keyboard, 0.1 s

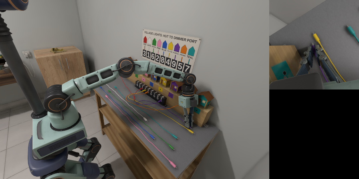R 347 575 534, 15 94 -32, -92 1 -38, 11. Base. Camera 598, 1 53 85, 100 -2 0

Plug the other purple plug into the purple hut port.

> r13 q1 x5
